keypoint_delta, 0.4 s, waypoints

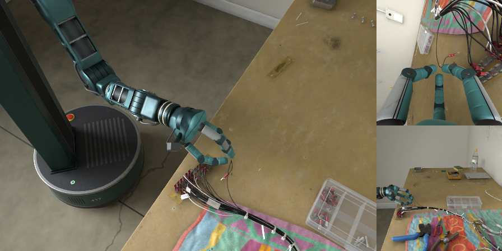R 94 675 381, 80 42 -44, -28 90 34, 13, tips 0 -15 152, 13 8 153, -13 7 153. Camera 731, 0 82 57, 100 0 0

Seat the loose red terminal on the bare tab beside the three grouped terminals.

R505496500497506497490513499t500500500i500500499m500500500
